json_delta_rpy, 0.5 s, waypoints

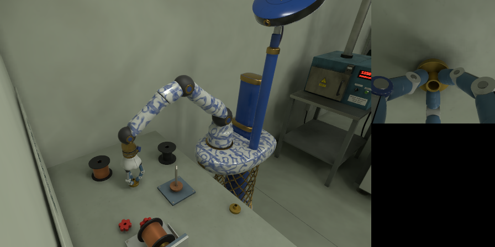R 589 -40 28, -1 0 -100, -18 98 0, 16, tips 0 -15 147, 13 8 147, -15 9 146. Base. Camera 888 740 796, -53 -69 -49, -80 61 2

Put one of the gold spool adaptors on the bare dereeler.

{"arm": {"position": {"x": 0.3, "y": 1.1, "z": 14.7}, "grip": 0.00, "thumb": {"thumb_x": 0.0, "thumb_y": 9.2, "thumb_z": -4.5}, "index": {"index_x": -13.3, "index_y": -7.8, "index_z": -6.6}, "middle": {"middle_x": 11.0, "middle_y": -6.1, "middle_z": -6.1}}}
